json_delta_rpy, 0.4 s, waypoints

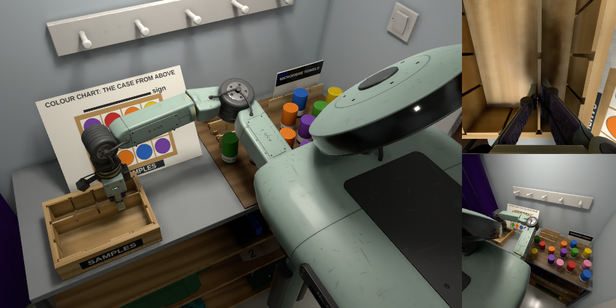R 560 387 836, 1 0 -100, 100 0 1, 3. Base. Camera -128 406 1709, 60 -32 -73, -45 -89 2

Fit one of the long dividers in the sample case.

{"arm": {"grip": 0.18}}
